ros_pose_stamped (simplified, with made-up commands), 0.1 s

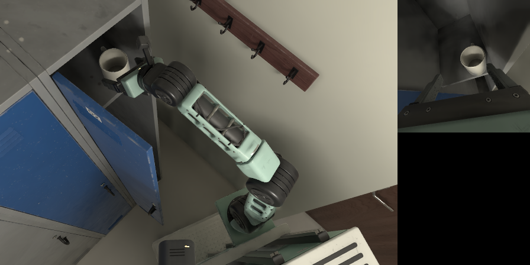R 676 134 1805, 68 35 -65, 34 -93 -15, 99. Camera 217 197 2594, 27 -21 -94, -41 -91 8
pose: {position: {x: 0.6757, y: 0.1339, z: 1.8054}, orientation: {x: -0.898, y: -0.129, z: -0.397, w: 0.140}}
gripper: {position: 0.0985}

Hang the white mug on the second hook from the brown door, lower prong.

pose: {position: {x: 0.7043, y: 0.1464, z: 1.8154}, orientation: {x: -0.911, y: -0.055, z: -0.376, w: 0.160}}
